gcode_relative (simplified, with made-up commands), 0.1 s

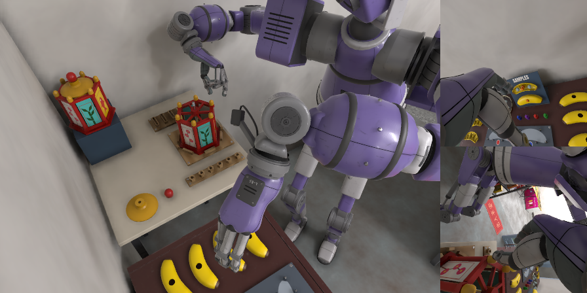R 200 -388 990, 54 24 -80, -36 93 4, 17, tips 42 37 122, 15 92 126, 5 46 95, -10 39 77. L 605 -7 1115, 0 0 -100, -100 0 0, 96, tips 15 12 123, 21 -106 124, 4 -106 125, -13 -107 122. Base. Camera 812 148 1632, -50 -43 -75, -58 81 -8

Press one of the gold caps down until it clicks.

T1 G91 G1 X0.0 Y0.0 Z0.0 A0.0 B0.0 C0.0 S31.9
T1 M100 (thumb) -6.2 17.2 -14.4
T1 M100 (index) 5.0 5.2 -3.7
T1 M100 (middle) 1.1 23.2 -13.0
T1 M100 (ring) -3.1 43.1 -11.2
